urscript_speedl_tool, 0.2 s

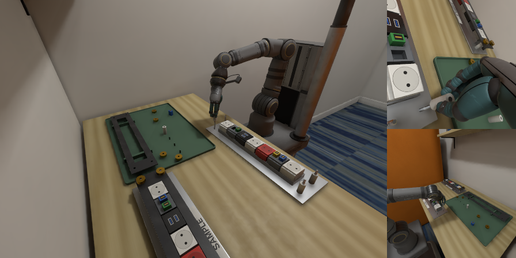R 82 369 670, 0 100 1, -41 1 -91, 8, tips 13 28 105, 18 49 105, 4 50 105. Base. Camera 453, -2 55 83, 100 3 0

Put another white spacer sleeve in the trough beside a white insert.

speedl(in_tool([0.004, -0.001, 0.041, 0.00, 0.00, 0.00]), a=5)
rq_move(255)
set_thumb([0.000, 0.000, 0.000])
set_index([0.000, 0.000, 0.000])
set_middle([0.000, 0.000, 0.000])
set_base([0.000, 0.000, 0.00])
